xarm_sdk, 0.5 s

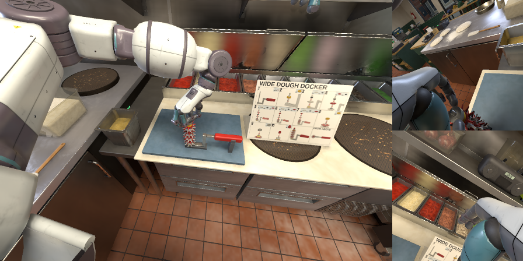R 682 -125 1462, 0 0 -100, 100 0 0, 119, tips 21 -14 152, 30 130 154, 6 130 155. L 557 155 1081, -1 -2 -100, 82 -58 0, 17, tips 26 -32 133, 28 -83 136, 9 -55 81. Base. Head 14 48. Camera 155 20 1502, 65 17 -74, 25 -97 0
right.set_servo_cartesian([682.1, -124.8, 1461.8, -179.8, -0.1, 90.0])
right.set_gripper_position(850)
right.move_thumb(21.3, -13.6, 151.9)
right.move_index(30.0, 129.6, 153.6)
right.move_middle(5.7, 130.3, 154.5)
left.set_servo_cartesian([557.2, 155.1, 1080.6, 179.9, 1.2, 54.8])
left.set_gripper_position(121)
left.move_thumb(25.6, -31.7, 133.2)
left.move_index(27.9, -83.1, 136.0)
left.move_middle(8.9, -55.2, 80.9)
base.move(0.0, 0.0, 0.0)
head.move(14.5, 47.7)

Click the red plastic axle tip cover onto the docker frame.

right.set_servo_cartesian([681.9, -124.8, 1462.1, -179.8, -0.1, 90.0])
left.set_servo_cartesian([556.6, 155.1, 1100.1, 180.1, 0.6, 83.9])
left.set_gripper_position(114)
left.move_thumb(24.6, -32.9, 133.1)
left.move_index(25.9, -83.4, 135.0)
left.move_middle(8.9, -55.1, 88.9)
base.move(0.0, -0.1, 0.0)
head.move(14.4, 47.6)
